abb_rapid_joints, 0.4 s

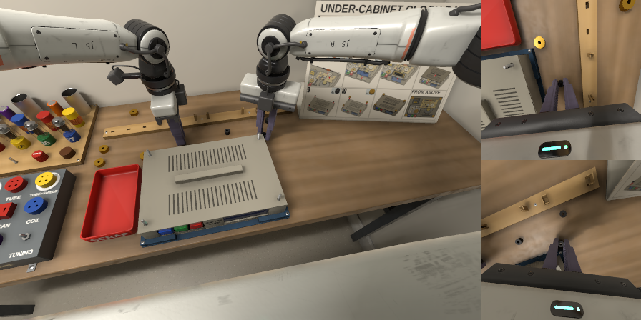R joints 94 28 -105 83 -85 78 -98, 523 -148 22, 0 0 -100, -48 -88 0, 14. L joints 102 12 -121 69 -68 69 -39, 549 87 21, 0 0 -100, 100 3 0, 14. Torso joints 325. Base. Head -10 55. Camera 142 -12 463, 56 -10 -82, -17 -99 0
T_ROB_R: MoveAbsJ [93.8,28.5,-104.6,83.0,-85.2,77.7,-98.0], vmax, fine, tool0;
T_ROB_R: g_MoveTo 13.8;
T_ROB_L: MoveAbsJ [101.9,12.3,-120.9,69.4,-67.8,68.7,-38.8], vmax, fine, tool0;
T_ROB_L: g_MoveTo 14.0;
Set_torso [324.8];
Set_base [0.0,0.0,0.0];
Set_head [-9.9,55.1];

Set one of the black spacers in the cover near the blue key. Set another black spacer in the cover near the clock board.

T_ROB_R: MoveAbsJ [101.1,31.0,-101.3,88.8,-80.5,84.7,-95.2], vmax, fine, tool0;
T_ROB_R: g_MoveTo 0.4;
T_ROB_L: MoveAbsJ [112.0,18.6,-120.3,84.4,-65.7,70.9,-32.5], vmax, fine, tool0;
T_ROB_L: g_MoveTo 0.0;
Set_torso [326.6];
